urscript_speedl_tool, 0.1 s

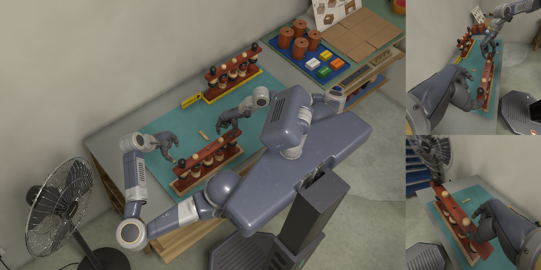R 107 1423 1002, -13 92 -38, -94 1 34, 21, tips 15 22 125, 15 72 126, 6 43 73, -10 40 64, -21 38 58. L -102 1296 826, 39 91 -11, -28 1 -96, 35, tips 15 -13 124, 15 -82 125, 6 -43 74, -10 -40 66, -21 -39 60. Base. Camera 1650, 1 82 57, 100 -1 0

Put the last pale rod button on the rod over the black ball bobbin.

speedl(in_tool([-0.140, -0.144, -0.071, 0.17, -0.01, -0.34]), a=5) # right
rq_move(198) # right
set_thumb([0.000, 0.000, 0.000]) # right
set_index([0.000, 0.000, 0.000]) # right
set_middle([0.000, 0.000, 0.000]) # right
set_ring([0.000, 0.000, 0.000]) # right
set_little([0.000, 0.000, 0.000]) # right
speedl(in_tool([0.000, 0.000, 0.000, 0.00, 0.00, 0.00]), a=5) # left
rq_move(162) # left
set_thumb([0.000, 0.000, 0.000]) # left
set_index([0.000, 0.000, 0.000]) # left
set_middle([0.000, 0.000, 0.000]) # left
set_ring([0.000, 0.000, 0.000]) # left
set_little([0.000, 0.000, 0.000]) # left
set_base([0.000, 0.000, 0.00])
